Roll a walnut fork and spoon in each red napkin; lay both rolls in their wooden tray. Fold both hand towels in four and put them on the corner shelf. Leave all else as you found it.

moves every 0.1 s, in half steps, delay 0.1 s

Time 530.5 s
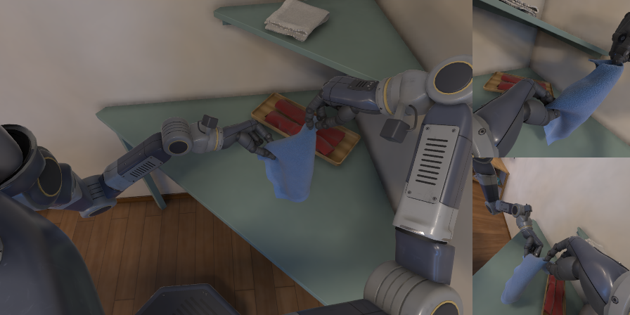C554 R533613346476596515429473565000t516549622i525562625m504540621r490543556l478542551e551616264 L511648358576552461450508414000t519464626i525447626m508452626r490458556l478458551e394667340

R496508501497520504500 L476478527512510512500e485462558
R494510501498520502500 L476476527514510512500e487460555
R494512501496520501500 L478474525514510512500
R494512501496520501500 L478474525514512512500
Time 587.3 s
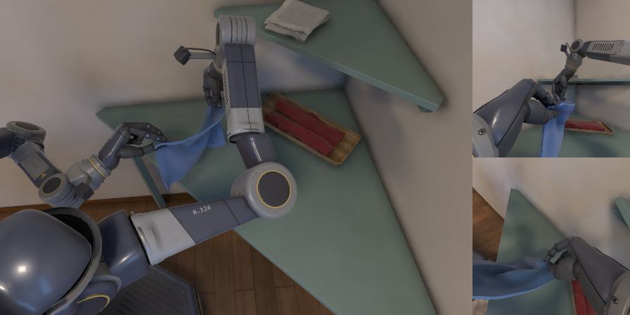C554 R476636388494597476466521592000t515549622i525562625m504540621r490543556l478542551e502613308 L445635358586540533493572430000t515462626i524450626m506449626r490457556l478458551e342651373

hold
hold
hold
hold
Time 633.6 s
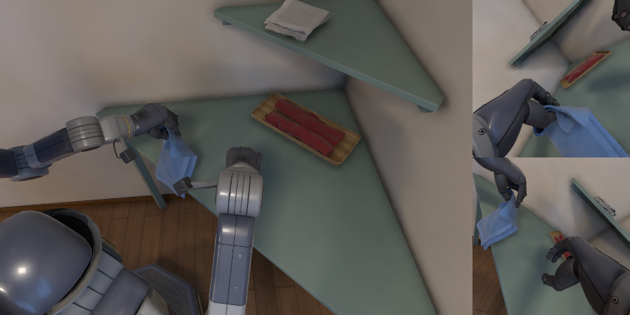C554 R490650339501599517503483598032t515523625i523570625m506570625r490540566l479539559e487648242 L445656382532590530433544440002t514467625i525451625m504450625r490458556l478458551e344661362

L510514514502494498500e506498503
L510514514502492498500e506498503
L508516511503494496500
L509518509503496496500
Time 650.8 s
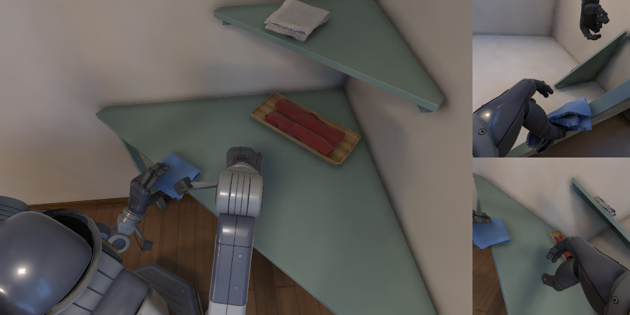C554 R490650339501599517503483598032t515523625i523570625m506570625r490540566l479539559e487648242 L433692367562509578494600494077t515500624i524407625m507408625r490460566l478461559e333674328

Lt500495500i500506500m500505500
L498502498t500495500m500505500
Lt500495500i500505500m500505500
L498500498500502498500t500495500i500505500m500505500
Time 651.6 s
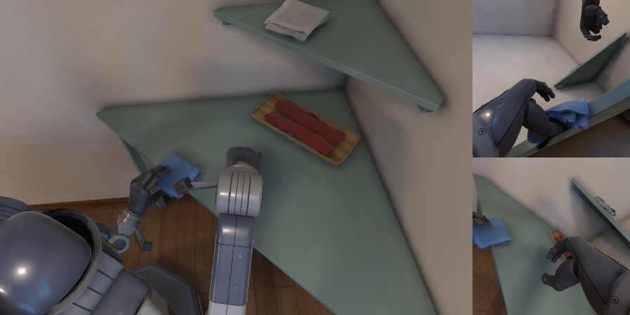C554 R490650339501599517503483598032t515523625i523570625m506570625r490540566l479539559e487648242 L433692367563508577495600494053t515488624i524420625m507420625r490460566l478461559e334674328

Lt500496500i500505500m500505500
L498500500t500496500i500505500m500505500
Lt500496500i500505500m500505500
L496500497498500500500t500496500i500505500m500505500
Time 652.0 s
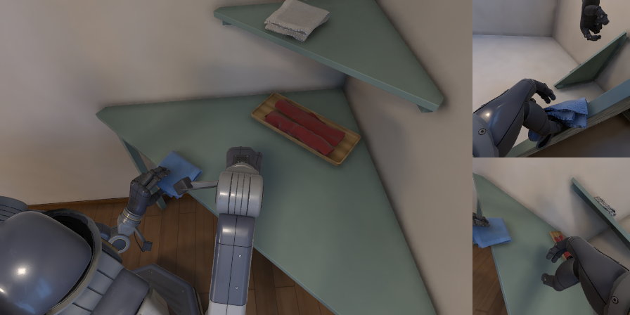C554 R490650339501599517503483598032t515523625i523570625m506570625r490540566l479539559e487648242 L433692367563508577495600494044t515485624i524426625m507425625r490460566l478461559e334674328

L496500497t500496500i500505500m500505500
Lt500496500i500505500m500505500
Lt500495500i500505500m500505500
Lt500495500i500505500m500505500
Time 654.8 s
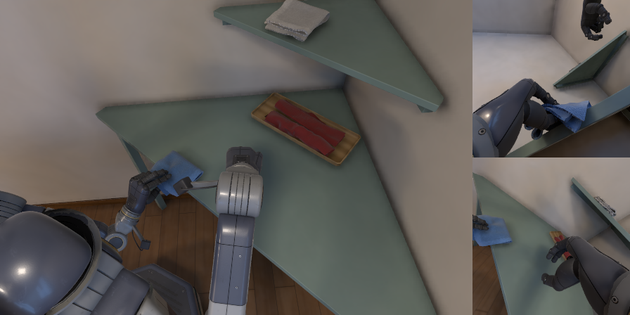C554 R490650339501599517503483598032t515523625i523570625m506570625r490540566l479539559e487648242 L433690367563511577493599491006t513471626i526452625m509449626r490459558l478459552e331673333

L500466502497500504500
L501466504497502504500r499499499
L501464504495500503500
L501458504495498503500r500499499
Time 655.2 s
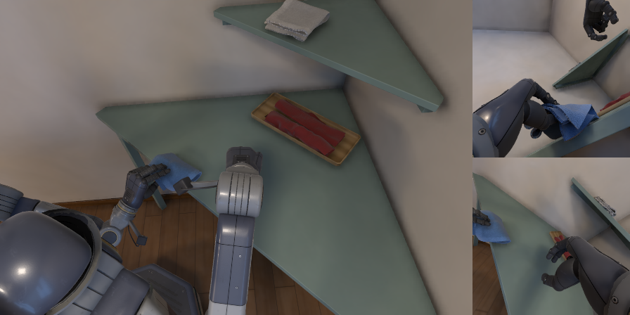C554 R490650339501599517503483598032t515523625i523570625m506570625r490540566l479539559e487648242 L434682368563516576490599488006t513471626i526452625m509449626r490458557l478458551e328671338

L503454507497498504500r500499499
L503450507498498502500e493492519
L502446510496498501500e491492517
L502442512495498503500e491494509
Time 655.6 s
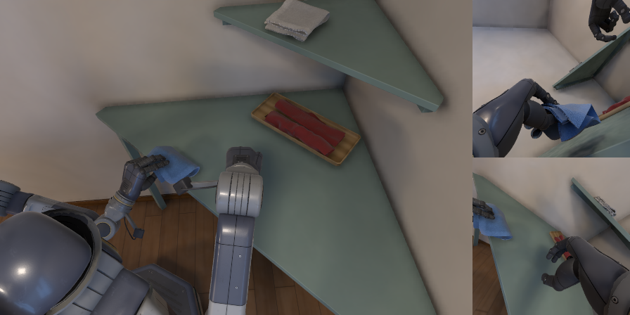C554 R490650339501599517503483598032t515523625i523570625m506570625r490540566l479539559e487648242 L435674369561520577487598485006t513471626i526452625m509449626r490457556l478458551e325669341

L502440514497498504500e492496501
L502438514498498502500e494498497
L501436518496498501500e497502493
L503436519495498503500e500506488
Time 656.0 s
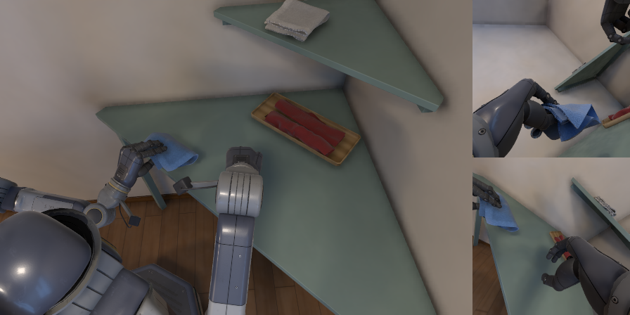C554 R490650339501599517503483598032t515523625i523570625m506570625r490540566l479539559e487648242 L436660373559524577485597481006t513471626i525452625m509449626r490457556l478458551e324668342

L503434517497498504500e505508483
L501436516498498502500e510508477
L501438518496498501500
L501438520498496502500
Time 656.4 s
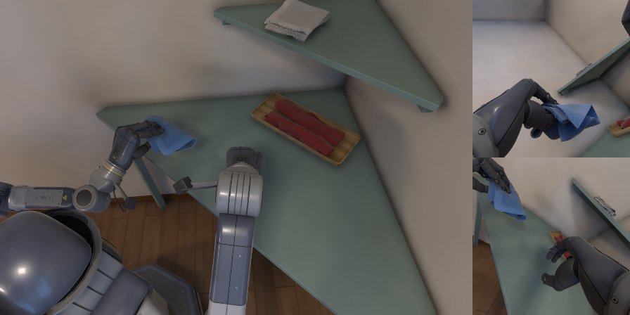C554 R490650339501599517503483598032t515523625i523570625m506570625r490540566l479539559e487648242 L437646377557528577483596478006t513471626i525452625m509449626r490457556l478458551e325670338

L501438520500496500500
L501438520500496500500
L499436522500496500500
L498436524500496500500e583510381
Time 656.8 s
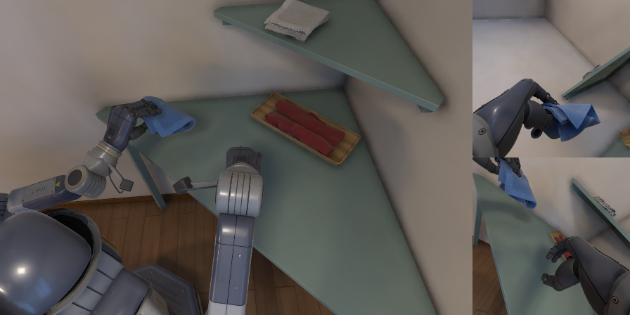C554 R490650339501599517503483598032t515523625i523570625m506570625r490540566l479539559e487648242 L437633382555530578483595476006t513471626i525452625m509449626r490457556l478458551e332673328

L498440526500496500500e605496373
L498440528500496500500e609482402
L498438528500496500500e597478446
L496440528502494500500e579480484
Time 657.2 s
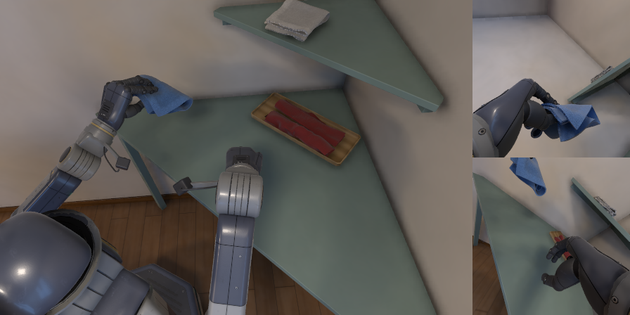C554 R490650339501599517503483598032t515523625i523570625m506570625r490540566l479539559e487648242 L437622387552531579483595474006t513471626i525452625m509449626r490457556l478458551e353673303

L496446526502494500500
L498452524500496500500
L500454524502496500500e562478506
L501454522502496500500e563474500
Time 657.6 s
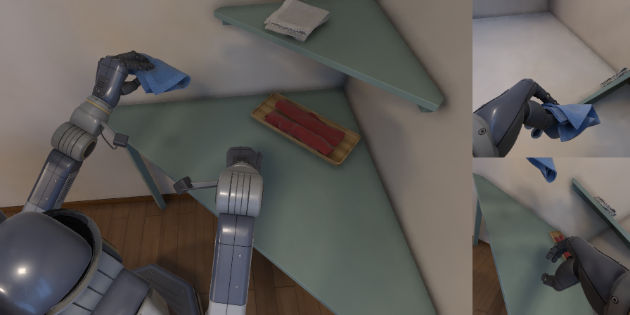C554 R490650340501599517503483598032t515523625i523570625m506570625r490540566l479539559e487648242 L437608394549531582484595473006t513471626i525452625m509449626r490457556l478458551e369669303

L501456522502494498500e560472503
L501458522e556472507
L501460522500496500500e554468506
L500460524500494500500e552466504
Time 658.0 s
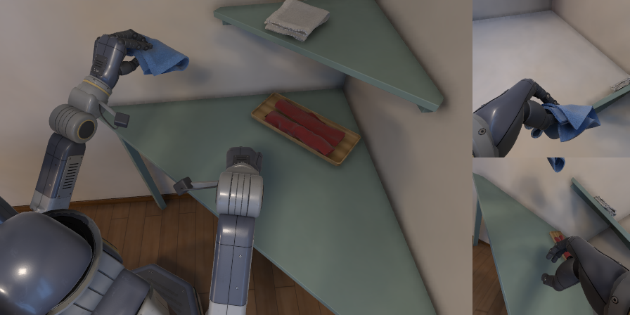C554 R491650339501599517503483598032t515523625i523570625m506570625r490540566l479539559e487648242 L438598400546530584485595474006t513471626i525452625m509449626r490457556l478458551e382663303

L500462524502494498500e550464504
L501464522502496498500e546464501
L501466522500496500500e542462501
L503470523500494500500e540460500
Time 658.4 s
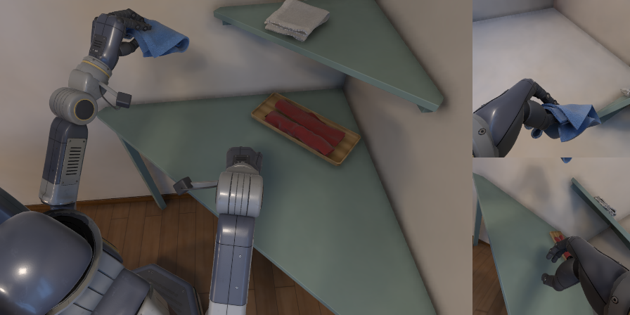C554 R491650339501599517503483598032t515523625i523570625m506570625r490540566l479539559e487648242 L439590405543529586487596474006t513471626i525452625m509449626r490457556l478458551e393655304

L501474518e533466499
L498486510e518480499
Le506494499
hold
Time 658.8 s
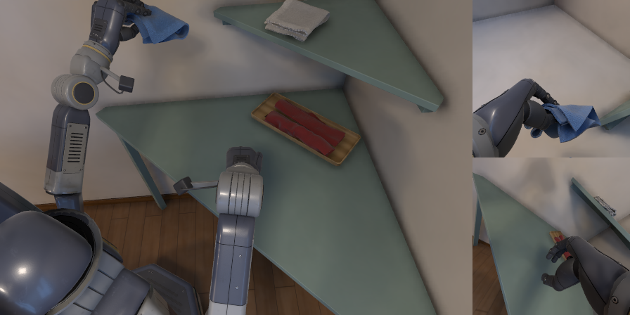C554 R491650339501599517503483598032t515523625i523570625m506570625r490540566l479539559e487648242 L440585409540529587487596473005t513471626i525452625m509449626r490457556l478458551e400648304

hold
L496498499500498500500
hold
B500499499
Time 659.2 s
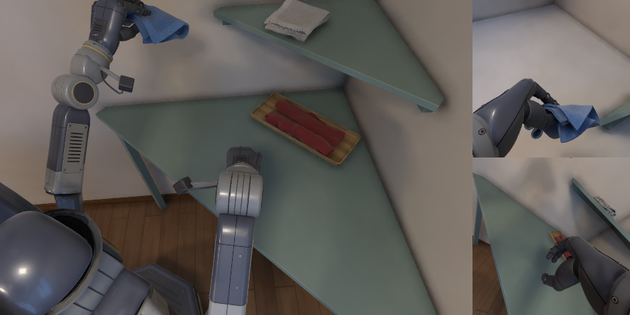C554 R490650339501599517503483598032t515523625i523570625m506570625r490540566l479539559e487648242 L440585409540529587487596473005t513471626i525452625m509449626r490457556l478458551e400648304

B501493495
L498498498 B503482487
B506469479
B507459472
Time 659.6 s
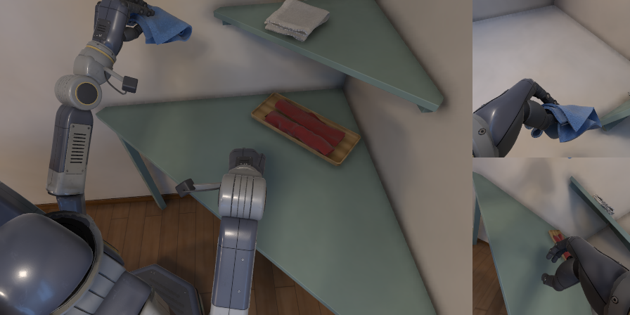C554 R494649337502599517504483598032t515523625i523570625m506570625r490540566l479539559e490648239 L444585408541529586488596473005t513471626i525452625m509449626r490457556l478458551e404647302

B508451467
B508446463
B509444461
B508445462
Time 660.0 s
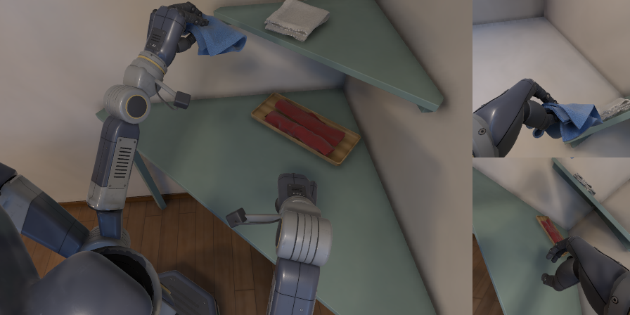C554 R520650319503599517514483598032t515523625i523570625m506570625r490540566l479539559e506648222 L478585394550529582484596475006t513471626i525452625m509449626r490457556l478458551e426647293

B508449464
B507456469
B506465475
B504476483
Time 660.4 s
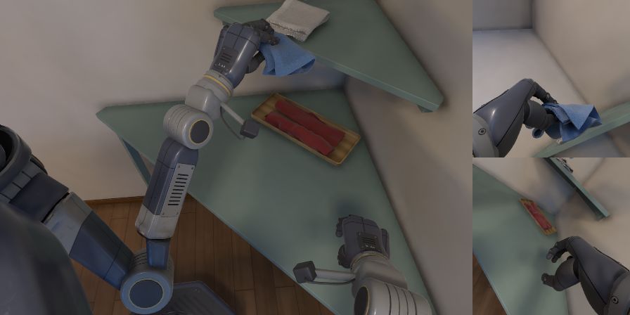C554 R546650295504598517525483595032t515523625i523570625m506570625r490540566l479539559e520648201 L512585375558529576482596477006t513471626i525452625m509449626r490457556l478458551e449647281

B502488491
hold
hold
hold
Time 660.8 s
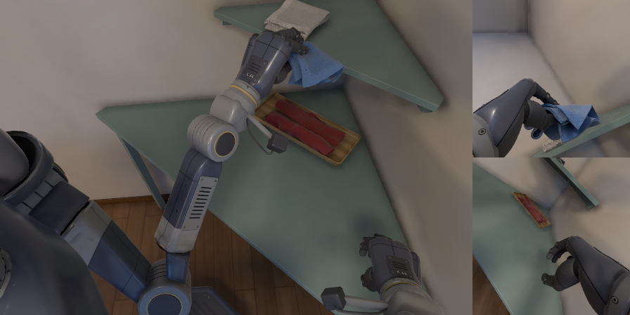C554 R552650288505599517528483594032t515523625i523570625m506570625r490540566l479539559e525648195 L521585369560529574481596477006t513471626i525452625m509449626r490457556l478458551e456648277

hold
hold
hold
hold
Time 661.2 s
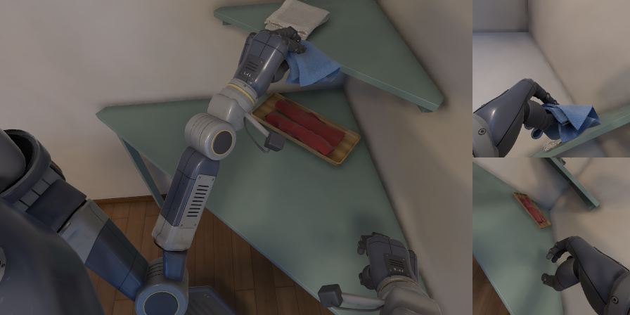C554 R552650289505599516528483595032t515523625i523570625m506570625r490540566l479539559e524648195 L521585369561529574481596477006t513471626i525452625m509449626r490457556l478458551e456647277

hold
L486506502500502500500e493508503
L475516502500504502500e487516506
L467524505498506502500e480524509
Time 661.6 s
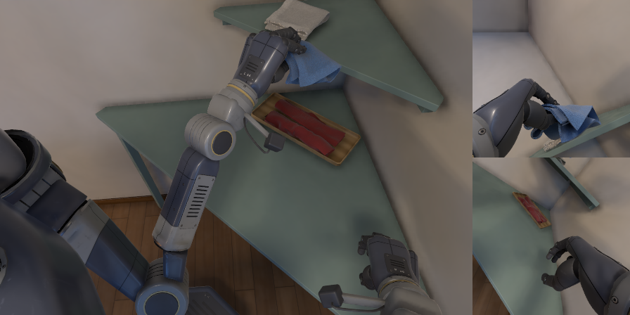C554 R552650288505599516528483595032t515523625i523570625m506570625r490540566l479539559e524648195 L520586369561530574481596477006t513471626i525452625m509449626r490457556l478458551e455648277

L462528508498506502500e477530515
L456530509498508502500e474532514
R498498500 L452536509497508504500e470530513
L448538508497508504500e466532513
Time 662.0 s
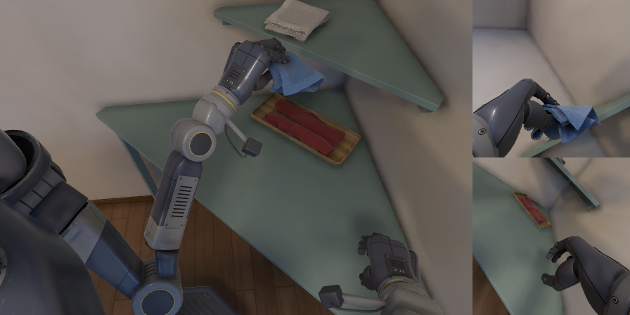C554 R552650288505599516528483594032t515523625i523570625m506570625r490540566l479539559e524648195 L513592370564531570478595477006t513471626i525452625m509449626r490457556l478458551e450654279

L446540510495510503500e463532514
L444542511495510503500e459530514
L444542511497510504500e455530513
L444544509497510504500t504470490e455530515
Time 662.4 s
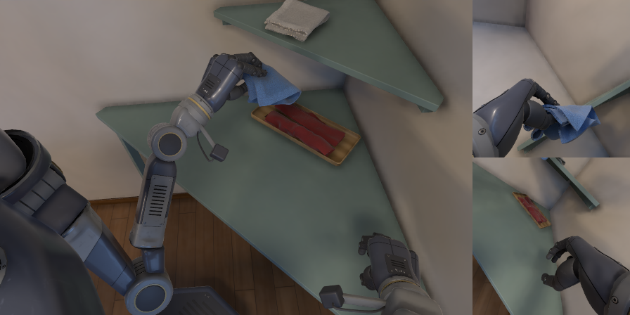C554 R552650288505599516528483595032t515523625i523570625m506570625r490540566l479539559e524648195 L502601373568535565474594476006t513471626i525452625m508450626r490457556l478458551e441661283

L444544511495510503500e451530515
L444542511495510503500e435532524
L446540510495510503500e416536533
L448540508497510504500e408532532
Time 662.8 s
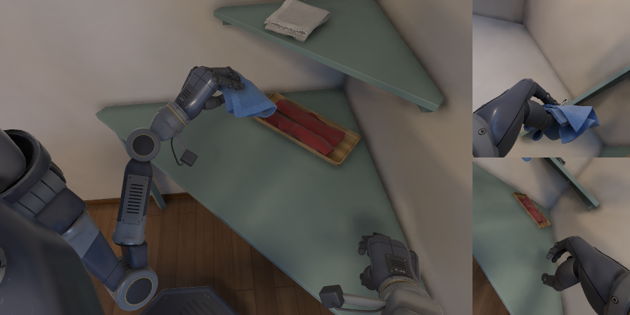C554 R552650288505599516528483595032t515523625i523570625m506570625r490540566l479539559e524648195 L490611375571538559470592476006t513471626i525452625m508450626r490457556l478458551e429668287

L452536509498508502500
L456532509498506502500
L460530508497506504500
L465524507497506504500
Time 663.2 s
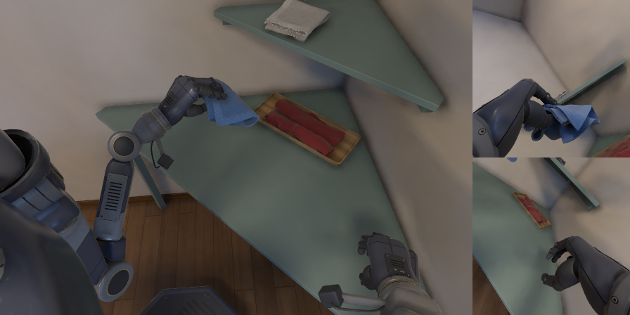C554 R552650288505599516528483595032t515523625i523570625m506570625r490540566l479539559e524648195 L481618376574540554467592477006t513471626i525452625m508450626r490457556l478458551e414673290

L471520504498504502500
L483512503
L494504501
hold
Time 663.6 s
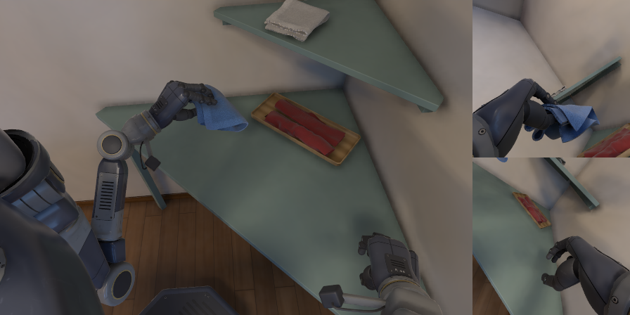C554 R552650288505599516528483595032t515523625i523570625m506570625r490540566l479539559e524648195 L475623377575542550465591477006t513471626i525452625m508450626r490457556l478458551e416672287

hold
hold
hold
L500496500
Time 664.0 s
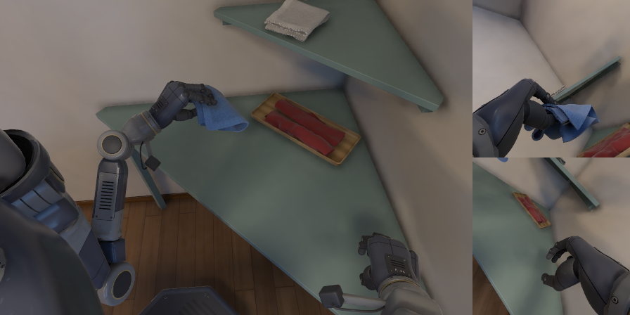C554 R552650288505599516528483595032t515523625i523570625m506570625r490540566l479539559e524648195 L475624377575542551465591476006t513471626i525452625m508450626r490457556l478458551e416672287

L518484499500498498500
L535472497500496498500
L537472498502496498500
L531476499502496498500e432512570
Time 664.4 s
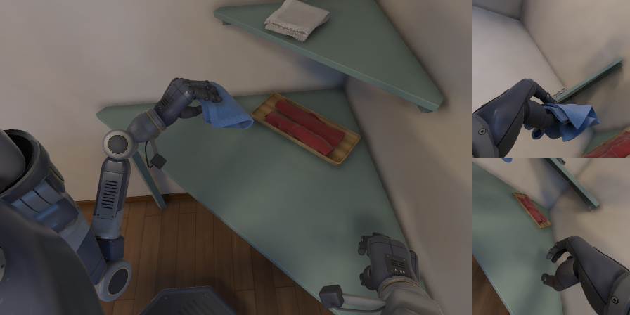C554 R552650288505599516528483594032t515523625i523570625m506570625r490540566l479539559e524648195 L479621377575542552466591476006t513471626i525452625m508450626r490457556l478458551e412673292

L529480498500496498500e417504592
L529478496501496496500e432496597
L533470495503496494500e470494586
L533472499503496496500e498492575
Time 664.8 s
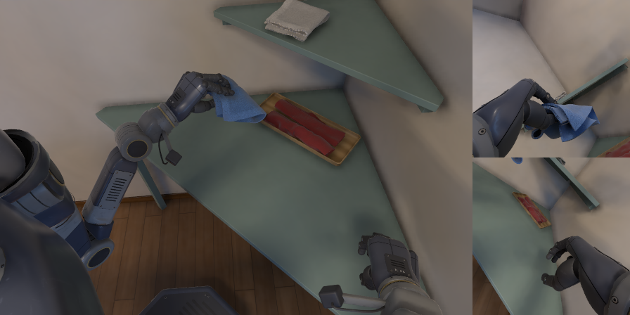C554 R552650288505599516528483595032t515523625i523570625m506570625r490540566l479539559e524648195 L486616377574540554467591476006t513471626i525452625m508450626r490457556l478458551e396674310

L539470498503494496500e517490570
L545468499503494496500e534486566
L547466499503494496500e543484563
L545466499503494496500e548482558
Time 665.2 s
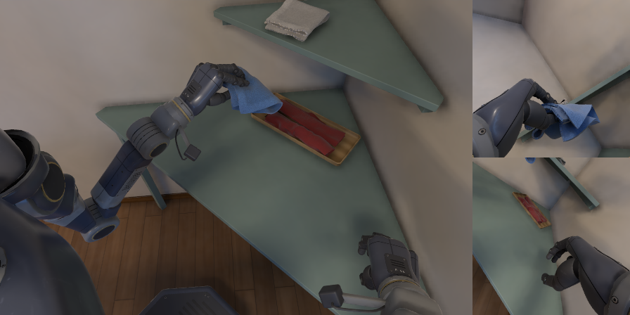C554 R552650288505599516528483595032t515523625i523570625m506570625r490540566l479539559e524648195 L495609377572538558470593477006t513471626i525452625m508450626r490457556l478458551e399672327

L545466499503494496500e549480552
L547468499503494496500e551476549
L547466499503492496500e554474543
L547464499505492497500e557472537
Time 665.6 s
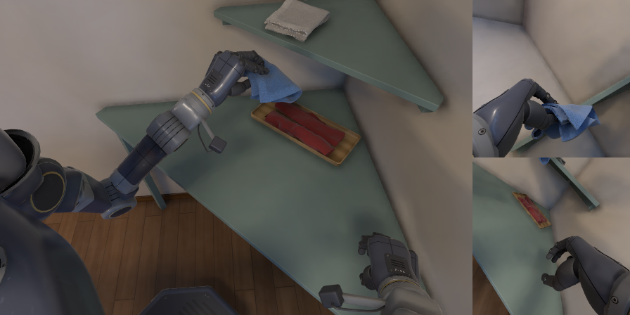C554 R552650288505599516528483595032t515523625i523570625m506570625r490540566l479539559e524648195 L506602378570535562474594477006t513471626i525452625m509449626r490457556l478458551e410667339

L549462500505492497500e560470534
L551462500503492494500e562466532
L549462500503492494500
L549464500505492497500
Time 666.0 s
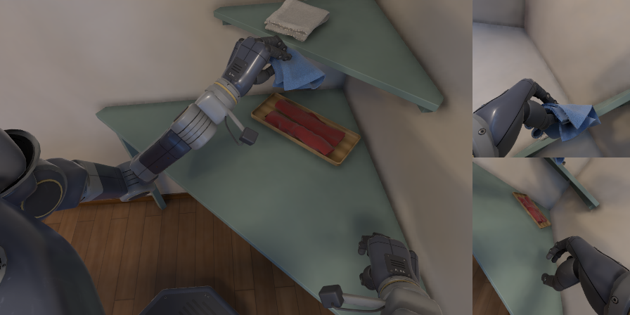C554 R552650288505599516528483594032t515523625i523570625m506570625r490540566l479539559e524648195 L517594378567532567478595478006t513471626i525452625m509449626r490457556l478458551e423660347

L546468503505492497500
L543472507505492497500
L539478510505492497500
L533486511503492496500
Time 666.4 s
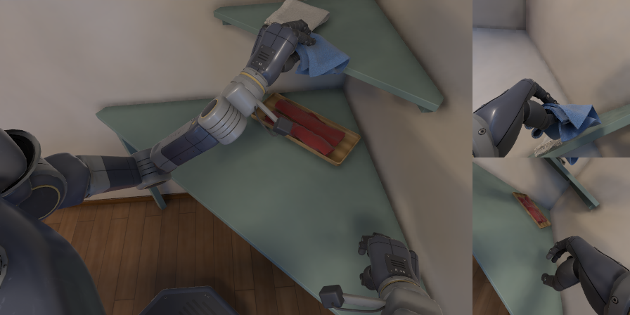C554 R552650288505599516528483595032t515523625i523570625m506570625r490540566l479539559e524648195 L528587379564528572481596479005t513471626i525452625m509449626r490457556l478458551e435653350

L517494509m496513493
hold
L496498499
hold
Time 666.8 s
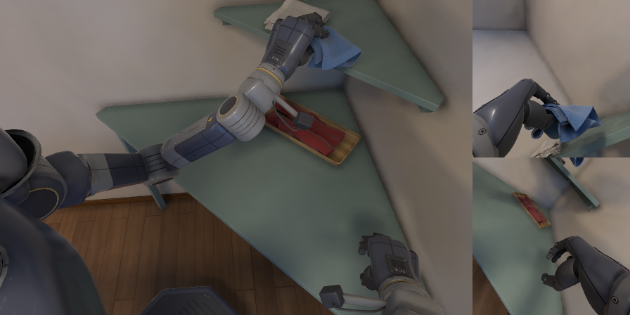C554 R552650288505599516528483594032t515523625i523570625m506570625r490540566l479539559e524648195 L533585381561527574483596479005t513471626i525452625m509449626r490457556l478458551e440650350

hold
L500500502502500498500
L512500512
L527500524504498499500
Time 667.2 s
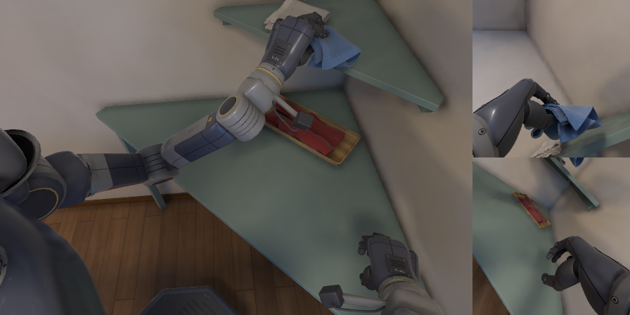C554 R552650288505599516528483594032t515523625i523570625m506570625r490540566l479539559e524648195 L533585381561526575484597480005t513471626i525452625m509449626r490457556l478458551e440650350

L536502530505498497500
L535504532505500497500
L532504531
L526504528502500498500m496513493e509482509
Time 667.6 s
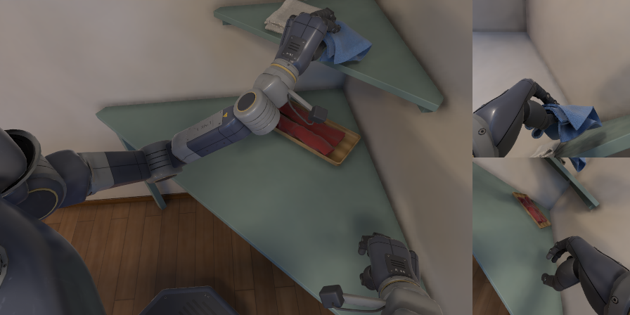C554 R552650288505599516528483594032t515523625i523570625m506570625r490540566l479539559e524648195 L541586387561523576485597482005t513471626i525452625m509449627r490457556l478458551e442647351

L519506521503500496500
L512508514503500496500
L505510505502500498500
L498512500504500499500
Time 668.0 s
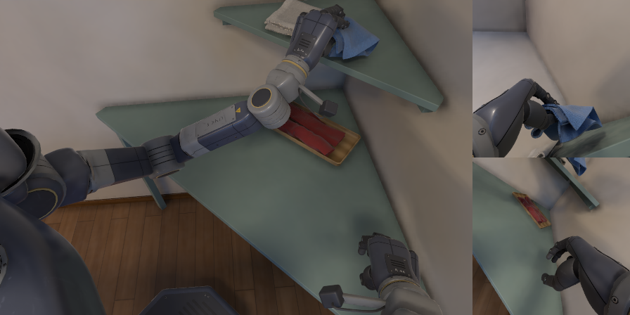C554 R552650288505599516528483594032t515523625i523570625m506570625r490540566l479539559e524648195 L546588392561521576487598484005t513471626i526452625m509449627r490457556l478458551e444645352

L494516497505500497500
L492518497
L492518497502500498500
L492520497503500496500i495511495
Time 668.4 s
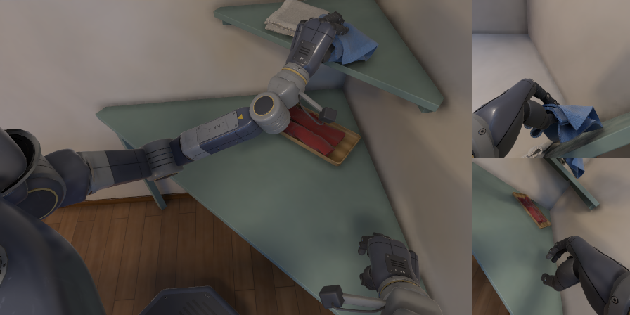C554 R552650288505599516528483594032t515523625i523570625m506570625r490540566l479539559e524648195 L546591392562518577488598486005t513471626i526452625m509449627r490457556l478458551e443647351

L494520497503502496500
L494520497502500498500
L492520497502500498500
L493516495502500498500
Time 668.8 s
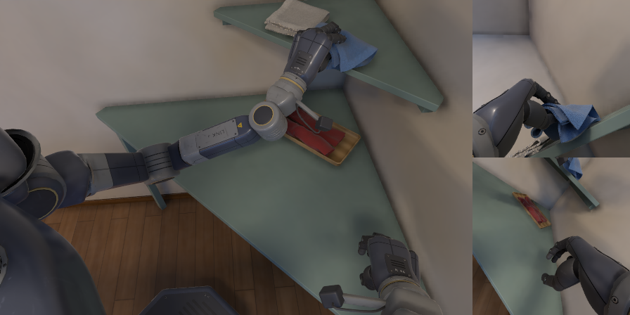C554 R552650288505599516528483595032t515523625i523570625m506570625r490540566l479539559e524648195 L546596391562516577490599488005t513470626i527452625m509449627r490457556l478458551e440650350

L493514495
L493514495
L493514495
L493516495
